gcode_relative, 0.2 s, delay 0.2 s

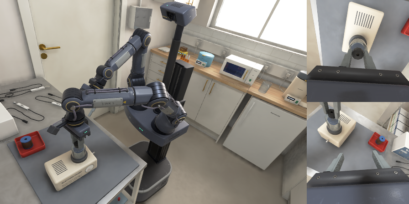R 523 -31 204, 66 25 -71, 60 -74 31, 79. L 607 137 173, 0 0 -100, 26 -97 0, 31. Base. Camera 750 635 755, -62 -56 -55, -75 64 18

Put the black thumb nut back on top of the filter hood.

T2 G91 G1 X0.0 Y0.0 Z0.0 A0.0 B0.0 C0.0 S45.8
